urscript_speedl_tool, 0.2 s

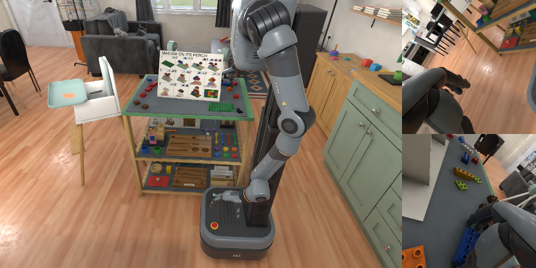R 200 696 1611, 0 100 1, -85 -1 52, 89, tips 17 -6 124, 28 99 125, 6 100 124, -13 40 67. L 137 905 659, -20 97 -13, 83 9 -55, 96, tips 17 13 122, 29 -106 123, 6 -107 125, -18 -107 121. Base. Camera 1520, 1 59 81, 100 -2 0

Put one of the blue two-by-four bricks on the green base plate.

speedl(in_tool([-0.001, 0.001, -0.027, 0.00, 0.00, 0.00]), a=5) # right
rq_move(43) # right
set_thumb([0.000, 0.006, 0.001]) # right
set_index([0.000, 0.000, 0.000]) # right
set_middle([0.000, 0.000, 0.000]) # right
set_ring([0.000, 0.000, 0.000]) # right
speedl(in_tool([0.000, 0.000, 0.000, 0.00, 0.00, 0.00]), a=5) # left
rq_move(0) # left
set_thumb([0.000, 0.000, 0.000]) # left
set_index([0.000, 0.000, 0.000]) # left
set_middle([0.000, 0.000, 0.000]) # left
set_ring([0.000, 0.000, 0.000]) # left
set_base([0.000, 0.000, 0.00])
